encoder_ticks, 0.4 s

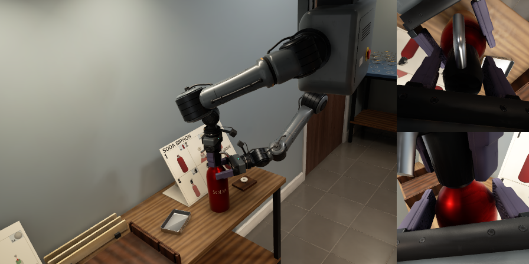R joints 15 4 -80 61 31 13 -151, 422 175 978, 69 72 -8, 72 -69 0, 87. L joints 67 37 -95 99 -74 -21 159, 421 173 1030, 0 0 -100, -16 99 0, 63. Torso joints 666. Base. Camera -288 1211 1768, 54 -72 -43, -82 -56 -11
2221,2094,1138,2740,2402,2196,329,87,2813,2465,972,3175,1206,1811,3862,63,666,0,0,2048

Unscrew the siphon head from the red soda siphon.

2222,2094,1138,2741,2402,2195,328,77,2824,2468,976,3188,1191,1819,3863,63,666,0,0,2048
